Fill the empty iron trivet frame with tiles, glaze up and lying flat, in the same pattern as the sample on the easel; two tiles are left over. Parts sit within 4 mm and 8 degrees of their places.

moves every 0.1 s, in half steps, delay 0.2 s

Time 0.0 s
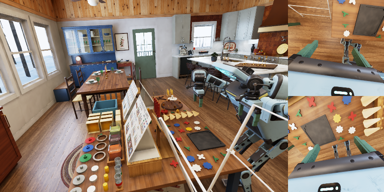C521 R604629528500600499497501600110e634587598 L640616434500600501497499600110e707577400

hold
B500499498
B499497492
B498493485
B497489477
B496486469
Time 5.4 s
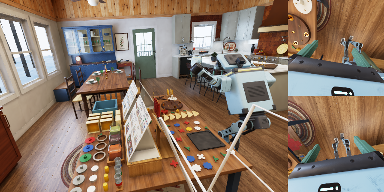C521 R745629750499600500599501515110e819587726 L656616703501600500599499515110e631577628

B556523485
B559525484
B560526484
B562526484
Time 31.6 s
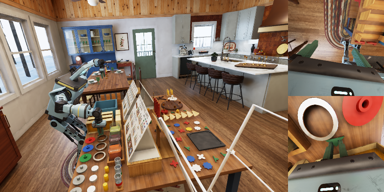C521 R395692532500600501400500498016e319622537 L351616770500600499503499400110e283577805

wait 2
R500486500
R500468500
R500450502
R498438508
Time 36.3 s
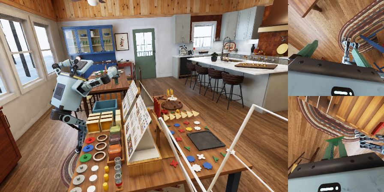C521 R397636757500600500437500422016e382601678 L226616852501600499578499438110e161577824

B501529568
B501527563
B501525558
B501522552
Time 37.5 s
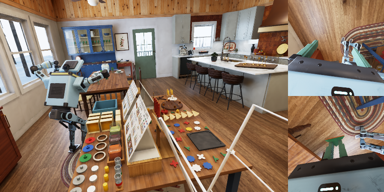C521 R345636832500600500476500403016e363601759 L150616846501600500597499477110e100577790

B506496497
B509495496
B513494495
B516493494
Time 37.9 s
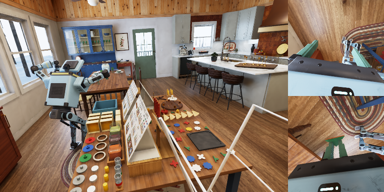C521 R347636832500600501475501403016e364601760 L152616848501600500597499476110e101577791

B519491492
B521489491
B524488490
B527487489
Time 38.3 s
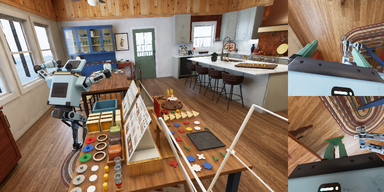C521 R354636836500600501473501404016e369601763 L160616855501600500597499474110e106577799

B530485487
B533483486
B536482485
B538481484
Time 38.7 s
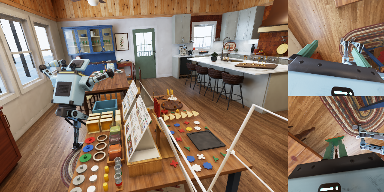C521 R366636842500600501470501405016e378601767 L173616868501600500596499471110e117577813

B540480483
B542478482
B545477481
B547476480
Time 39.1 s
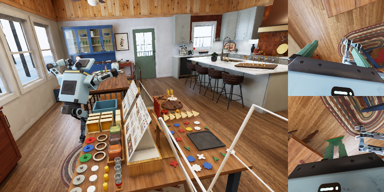C521 R384636849500600501465501406016e392601774 L192616884501600500594499466110e133577832

B550475479
B552474478
B553472478
B555471477
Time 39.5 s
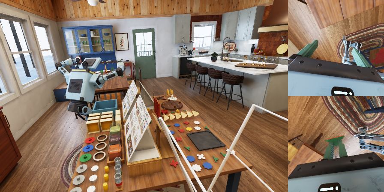C521 R406636856500600501459501409016e409601781 L217616904501600500592499460110e154577854

B557471476
B558470475
B560469475
B562468474
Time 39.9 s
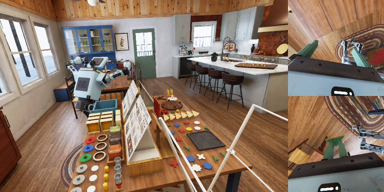C521 R433636863500600501453501412016e430601787 L248616924501600500589499454110e181577879

B562468473
B563467473
B565466473
R500500500 B566466472
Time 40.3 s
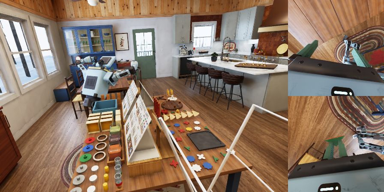C521 R463636868500600501446500416016e453601793 L283616944501600499585499447110e213577904

B566466472
B566465472
B567465472
B568465471
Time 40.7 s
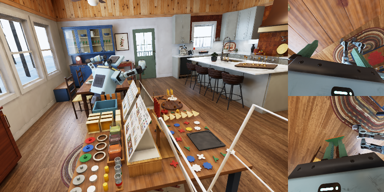C521 R495636871500600501439500421016e479601797 L323616962501600499580499440110e249577928

B567465471
B567465471
B568465471
B567465472
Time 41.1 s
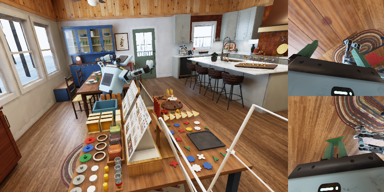C521 R528636871500600500432500427016e506601799 L364616977501600499574499433110e288577950

B567465472
B566466472
B566466472
B565466472
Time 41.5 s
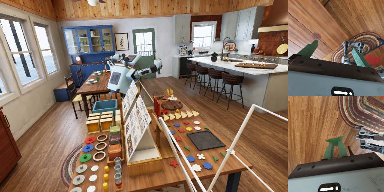C521 R561636869500600501426500433016e533601798 L407616988501600499568499427110e329577968

B564467473
B562468474
B561468474
B560468474
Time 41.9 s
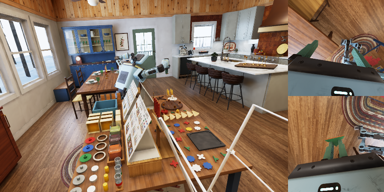C521 R593636863500600501421500439016e558601796 L449616995500600499562499421110e370577982

B559469475
B558471476
B556472477
B553473477
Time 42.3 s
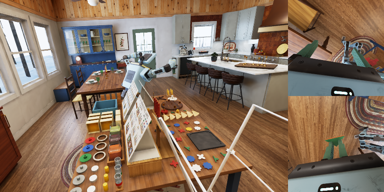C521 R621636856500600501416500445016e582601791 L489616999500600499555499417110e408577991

B552473478
B550474479
B548475480
B545477481
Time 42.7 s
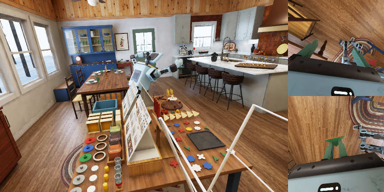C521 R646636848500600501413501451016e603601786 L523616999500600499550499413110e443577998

B543479482
B541480483
B538480483
B536481484
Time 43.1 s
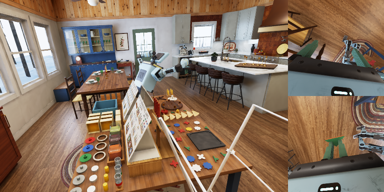C521 R666636839500600501410500456016e620601780 L552616998500600499545499410110e474577999

B533483486
B530485488
B528487489
B525488489
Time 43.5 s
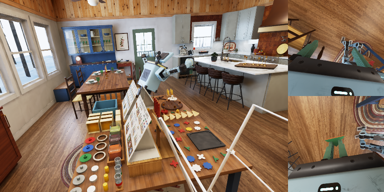C521 R682636832500600501408500461016e633601774 L576616995500600499540499409110e498577999

B522489490
B519490492
B516492494
B513494495
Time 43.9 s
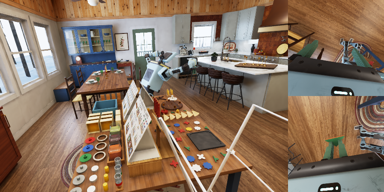C521 R692636827500600500407500464016e642601770 L591616993500600499537499407110e514577999

B510495496
B507497497
hold
B502499498
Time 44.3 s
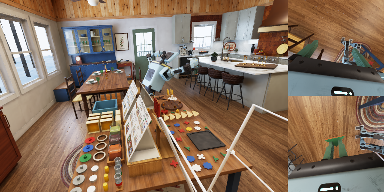C521 R697636824500600500406500465016e647601768 L599616992500600499536499407110e523577999

B504498496
B508496492
B513494487
B518492482
